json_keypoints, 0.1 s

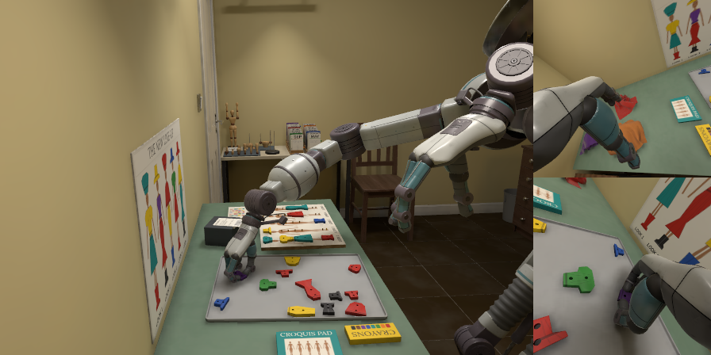R 864 -90 1, 2 2 -100, 67 74 3, 7, tips 24 38 132, 27 77 134, 9 54 83. L 498 416 403, 2 1 -100, -94 -35 -3, 119, tips 22 14 152, 30 -130 154, 6 -130 154. Base. Camera 783 1053 645, -1 -96 -26, -100 1 -2
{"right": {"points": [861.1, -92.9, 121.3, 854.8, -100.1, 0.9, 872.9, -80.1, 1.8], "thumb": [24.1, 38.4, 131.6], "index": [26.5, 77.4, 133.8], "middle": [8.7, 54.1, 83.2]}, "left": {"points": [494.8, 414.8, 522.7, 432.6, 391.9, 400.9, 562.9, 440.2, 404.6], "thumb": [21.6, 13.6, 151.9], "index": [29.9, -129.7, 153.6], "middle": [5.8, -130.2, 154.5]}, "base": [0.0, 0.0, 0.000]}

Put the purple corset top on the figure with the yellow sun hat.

{"right": {"points": [860.9, -93.7, 118.3, 856.7, -98.5, -1.9, 870.2, -83.7, -1.3], "thumb": [25.1, 43.3, 130.6], "index": [27.5, 72.4, 132.8], "middle": [8.7, 54.1, 79.2]}, "left": {"points": [495.5, 414.8, 522.5, 433.3, 391.9, 400.7, 563.5, 440.2, 404.3]}, "base": [-0.1, 0.0, 0.000]}
